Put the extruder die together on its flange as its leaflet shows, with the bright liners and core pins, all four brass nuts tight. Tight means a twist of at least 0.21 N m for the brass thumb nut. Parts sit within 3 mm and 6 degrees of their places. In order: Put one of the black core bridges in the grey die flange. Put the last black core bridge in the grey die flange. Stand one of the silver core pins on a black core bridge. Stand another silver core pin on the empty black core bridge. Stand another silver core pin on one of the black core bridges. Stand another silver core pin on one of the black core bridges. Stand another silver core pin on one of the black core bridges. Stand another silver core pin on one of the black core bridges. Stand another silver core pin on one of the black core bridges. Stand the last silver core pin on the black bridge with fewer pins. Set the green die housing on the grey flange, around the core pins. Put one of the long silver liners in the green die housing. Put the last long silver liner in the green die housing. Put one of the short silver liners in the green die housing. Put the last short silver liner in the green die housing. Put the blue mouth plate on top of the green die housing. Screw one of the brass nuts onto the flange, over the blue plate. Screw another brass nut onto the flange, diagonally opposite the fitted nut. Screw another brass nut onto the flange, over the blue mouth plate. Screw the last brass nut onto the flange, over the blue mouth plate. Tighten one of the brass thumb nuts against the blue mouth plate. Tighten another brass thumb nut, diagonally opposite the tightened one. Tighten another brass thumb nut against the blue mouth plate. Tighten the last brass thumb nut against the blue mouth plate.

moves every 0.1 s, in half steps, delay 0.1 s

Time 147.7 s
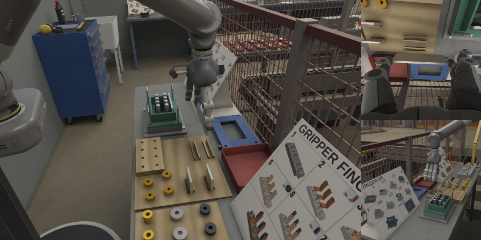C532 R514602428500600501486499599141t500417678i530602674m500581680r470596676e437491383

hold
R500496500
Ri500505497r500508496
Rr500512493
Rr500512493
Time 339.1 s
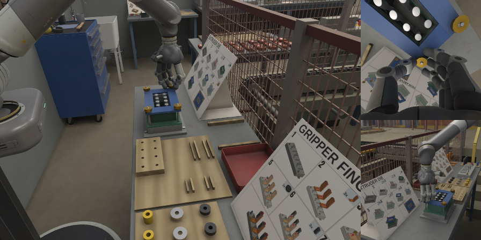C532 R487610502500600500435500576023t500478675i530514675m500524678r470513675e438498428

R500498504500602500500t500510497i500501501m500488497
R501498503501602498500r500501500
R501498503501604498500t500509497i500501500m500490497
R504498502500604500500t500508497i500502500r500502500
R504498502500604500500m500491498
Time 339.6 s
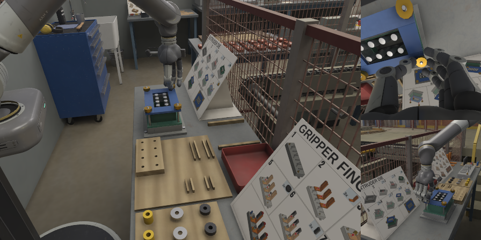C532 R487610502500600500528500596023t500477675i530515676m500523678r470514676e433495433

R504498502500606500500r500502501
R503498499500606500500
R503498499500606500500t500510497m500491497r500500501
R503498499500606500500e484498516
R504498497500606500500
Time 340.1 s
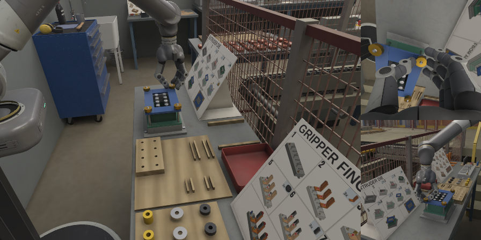C532 R487610502500600500596500527023t500476675i530517676m500523679r470517677e428493439

R504498497500606500500
R502498496498606499500
R502498496498606499500t500509497
R502500496500608500500t500508497
R500498496500610500500i500500501m500492498r500501500
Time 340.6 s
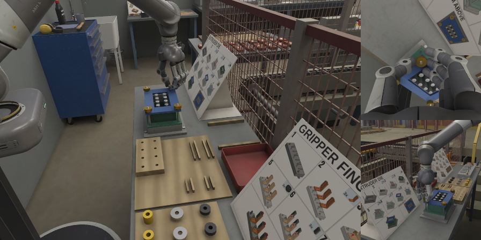C532 R487610502500600500574500432023t500476676i530517676m500523679r470516677e422493445

R500498496500612500500
R500500496500612500500
R499498497500612500500t500508498e480502523
R499498497499610502500
R499500497499610502500
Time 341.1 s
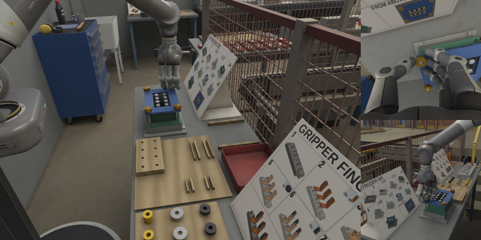C532 R487610502500600501476501403024t500476676i530517677m500523679r470517677e416493452

R498500499500606500500t500507498i500501500
R498498499498582499500t500506498m500493498r500501500
R498498499498554499500t500505498
R498500499500542500500i500501500
R498500499500540500500
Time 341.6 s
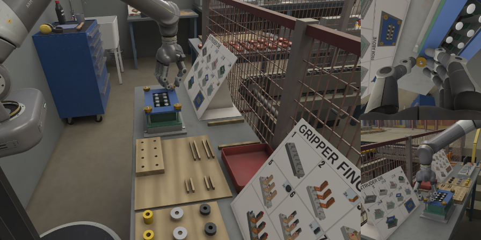C532 R487610502500600500412500453024t500476676i530518677m500523679r470517677e411495459

R498500499500540500500e484510521
R498500499500534500500t500507498e474516531
R498498499500518500500i500499500r500499500
Rt500508498m500492498
hold
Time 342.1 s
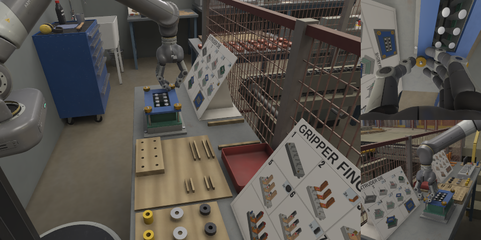C532 R487610502500600500401500483024t500476676i530519677m500523679r470518677e407498464

hold
Rt500504499m500495499
Rt500501500m500499500
Rt500499500i500502500m500501500r500502500
Rt500497500i500503500m500503500r500503500
Rt500496499i500505500m500504499r500505500
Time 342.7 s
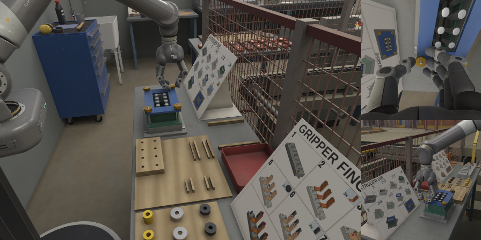C532 R487610502500600500402500483026t500474677i530518677m500524679r470518677e407498464

R500500500t500494499i500507500m500506499r500508500
Rt500488499i500514500m500511499r500515500
Rt500491500i500512501r500513501
Ri500509501m500506500
Rm500502500
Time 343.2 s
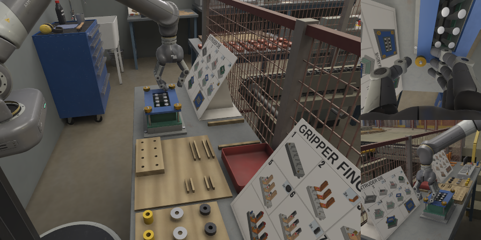C532 R487610502500600500402500483048t500464676i530533678m500535678r470533678e407498464

R500494500r500502500e493502505
R500476500e484500509
R500464500e479496509
R500462500e479498509
R500470500e484500509
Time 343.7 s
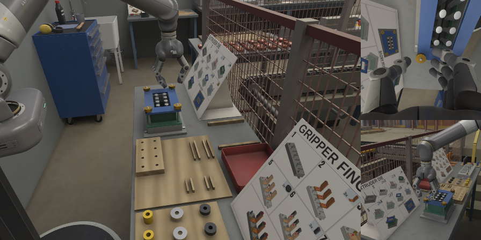C532 R487605502500600500402500483050t500463676i530535678m500536678r470535678e404497465

R500484500e491500504
hold
hold
R500500500
Rt500498500i500503501m500501500r500503501
Rt500487504i500520503m500512503r500519503
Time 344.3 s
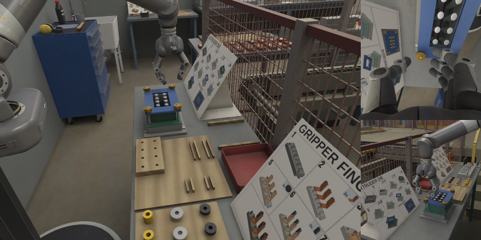C532 R487602502500600500402500483050t500463676i530535678m500536678r470535678e402497466

Rt500468505i500548501m500531504r500548501
Rt500457502i500575484m500540501r500566490
Rt500457496i500566477m500537497r500559483
Rt500474496i500540479m500527496r500536483
Ri500517487m500515497r500516489
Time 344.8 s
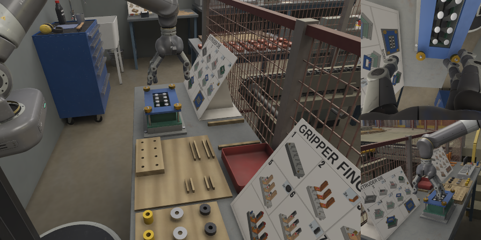C532 R487602502500600500402500483130t500423680i530608669m500576681r470602673e402497466

Rt500492497r500507494
Rt500496498i500504496r500508494
R498500499500492500500t500503499i500503497m500494500r500511491
R494500499500476500500t500511500m500488500r500509492e490502506
R489498499500456500500t500511499
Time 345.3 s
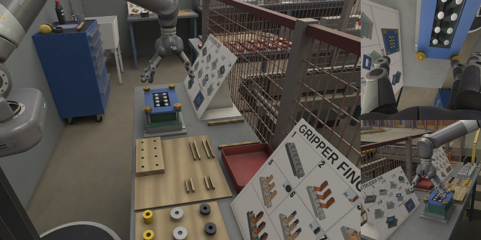C532 R487602502500600500402500480152t500410676i530621660m500589679r470620661e402497466

R482498499499434502500t500509499i500504496m500490499
R482498495499420502500t500507499m500490499
R480498496499416502500t500507500m500489500
R479498497500414500500t500507500m500488500
R476500498499414502500t500507500m500488500
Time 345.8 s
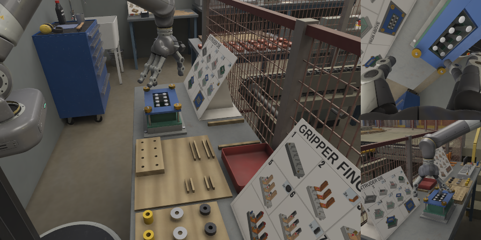C532 R483601501499600499433499426122t500424676i530620661m500570678r470621660e401493462

R479498497497414501500t500507500m500488500
R480498496498412499500t500508500m500488500
R479498497500412500500t500508500m500488500
R479498497499414502500t500509500m500488500
R479498497497414501500t500509500m500488500
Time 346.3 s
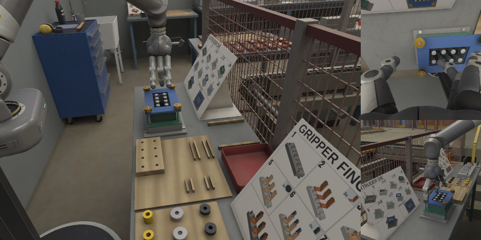C532 R476601501501600498511498401093t500435676i530620661m500551678r470621660e402487455

R477500496498414499500t500510500m500488500
R477498496498414499500t500510500m500488500
R478498495498414499500t500509500m500489500
R479498497500414500500t500511500m500495500
R479498497500414500500t500511500m500496500
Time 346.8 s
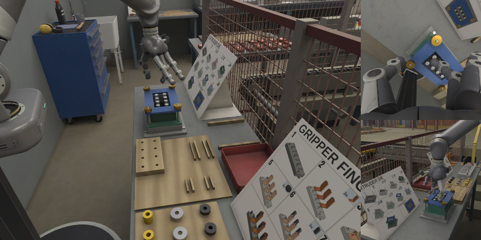C532 R470601500503600498581496442062t500448676i530620661m500534678r470621660e402481448

R480498496498414499500t500512500
R480498496498412499500t500512500
R479498497500412500500t500502499m500497499r500503497
R480500496500414500500t500507498i500503498m500488497r500501499
R482500495501414498500t500506500i500505496m500501500r500503497
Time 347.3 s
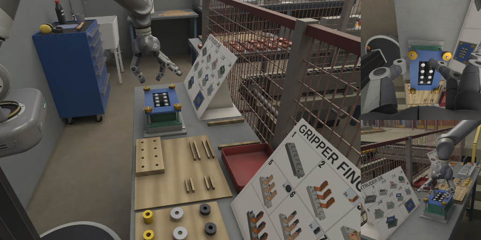C532 R465601499505600501597495523044t500462676i530620661m500529678r470621660e403477440

R486502497501416498500t500507499i500503497m500495499r500503497
R488504498500426500500t500503500i500503497m500506501r500505496
R486512497500450500500t500501500m500504501r500503497
R486516497500474500500i500505496r500504496
R491510500
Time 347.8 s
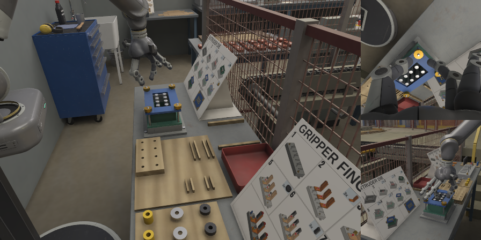C532 R460602498504600505559494580036t500468675i530621660m500527677r470623659e405475434

Ri500502498
hold
hold
R500514500
R500530500501500503500
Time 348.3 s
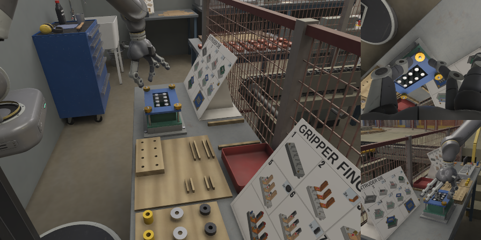C532 R459603498504600505556494583038t500468675i530625657m500529678r470625657e405476434

R501534498
R501530498
R498518499
hold
hold
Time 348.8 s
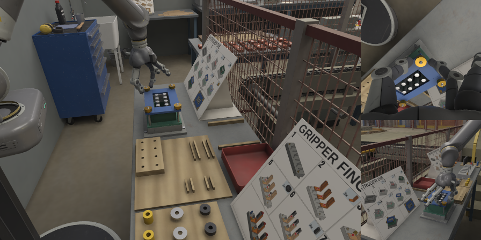C532 R459611498503600505556494583038t500468675i530625657m500529678r470625657e408478437

hold
Rt500504500m500495500
R500500500501500498500
Rt500504500m500495500
Rt500504500m500495500
Rt500504500m500495500
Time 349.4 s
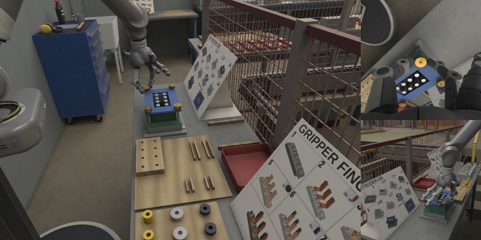C532 R459611498504600505556493583029t500472675i530625657m500524678r470625657e408478436

R500500500t500504501m500500499
Rt500503499i500499501m500493498r500499501
Rt500510496i500495505m500481493r500495505
Rt500517493i500493506m500470487r500493506
Rt500519492i500492506m500469486r500493506
Rt500520492i500491507m500469486r500492506
Ri500505496r500508493
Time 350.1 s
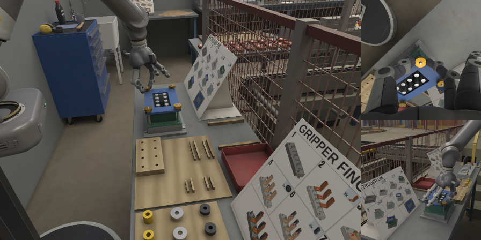C532 R459611498504600505556494583024t500475675i530616665m500522677r470618662e408478436

Ri500505496r500509492
hold
Ri500504496
Rt500519493i500505496
Ri500505496r500501499
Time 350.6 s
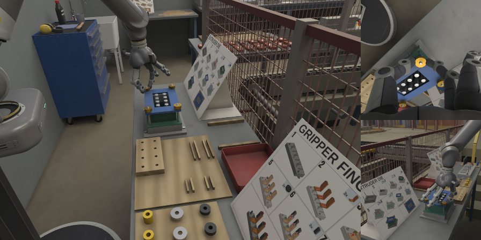C532 R459611498504600505556493583023t500475675i530614666m500522677r470625656e408478436

hold
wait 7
R500498500500542500500
R500498500500586500500
R500498500498600499500
R500498500500600500500
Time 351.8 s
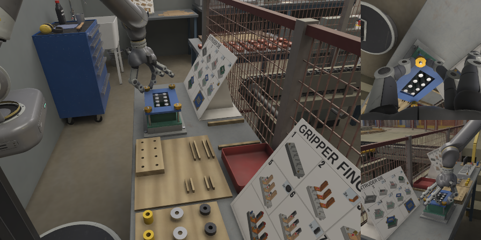C532 R459611498505600504579494561023t500475675i530616664m500521677r470626655e405478439

R500498500500602500500
R498498499500602500500
R500498500500570500500
R500498500500526500500
R500498500500504500500
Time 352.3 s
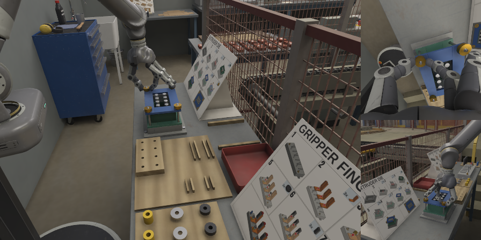C532 R459611498506600499597494477023t500475675i530616664m500521677r470626655e399479446

hold
hold
R500498500500536500500
R500498500500574500500
R499498502500586500500
